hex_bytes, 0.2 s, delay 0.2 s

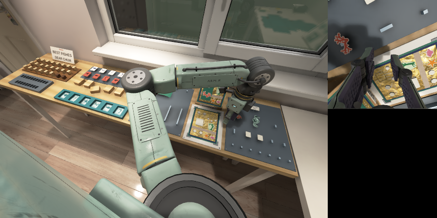R 286 491 354, 2 100 2, -71 3 -70, 29. Base. Camera 547, 0 77 64, 100 0 0

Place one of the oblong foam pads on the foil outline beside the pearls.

90A7728087E4805B37C24800800800
